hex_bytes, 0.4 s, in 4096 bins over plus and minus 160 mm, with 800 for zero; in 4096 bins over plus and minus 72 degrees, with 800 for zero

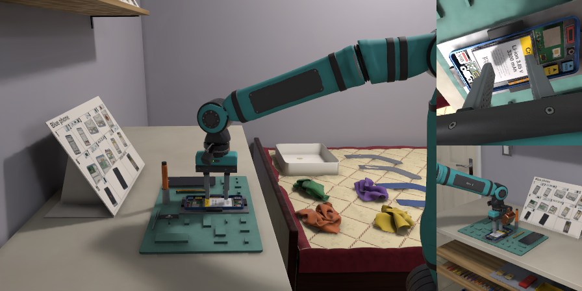R -8 429 964, -1 100 0, -100 0 5, 40. Base. Camera 1274, 0 29 96, 100 1 0

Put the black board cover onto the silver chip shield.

980A4B7C58017FCB98C53800800800
